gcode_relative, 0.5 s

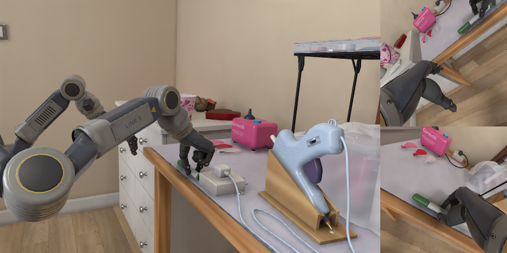R 681 -115 18, 1 18 -98, 100 4 2, 4, tips 15 33 124, 16 60 126, 6 45 63, -10 43 56, -22 42 51. L 519 110 15, 0 0 -100, -100 0 0, 96, tips 15 12 123, 21 -106 124, 4 -106 125, -13 -107 122, -28 -104 102. Camera 346 -777 298, 43 88 -21, 90 -43 3

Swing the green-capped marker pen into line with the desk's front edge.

T1 G91 G1 X-1.4 Y0.6 Z21.7 A0.0 B0.0 C0.0 S15.6
T1 M100 (thumb) -0.1 -16.1 2.3
T1 M100 (index) -2.1 16.9 2.3
T1 M100 (middle) 0.0 0.0 2.1
T1 M100 (ring) 0.2 -1.3 2.3
